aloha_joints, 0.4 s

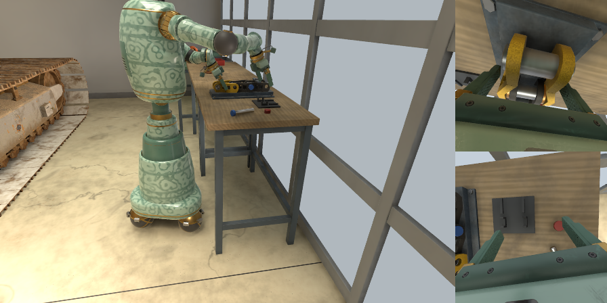R joints 69 69 -71 116 -144 84 29, 490 -334 999, 43 1 -91, -6 -100 -4, 110. L joints 54 18 -83 117 60 -115 -67, 402 -1 912, 49 -11 -86, 23 97 0, 108. Torso joints 374. Base. Camera -269 -1551 1281, 37 82 -44, 91 -41 2
[0.949, 0.313, -1.442, 2.033, 1.051, -2.008, -1.165, 0.98, 1.199, 1.203, -1.243, 2.031, -2.512, 1.472, 0.500, 1.00, 0.374, 0.000, 0.000, 0.000]

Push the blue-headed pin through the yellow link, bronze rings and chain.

[0.957, 0.308, -1.438, 2.051, 1.081, -2.053, -1.140, 0.98, 1.199, 1.204, -1.243, 2.032, -2.512, 1.472, 0.500, 1.00, 0.373, 0.000, 0.000, 0.000]
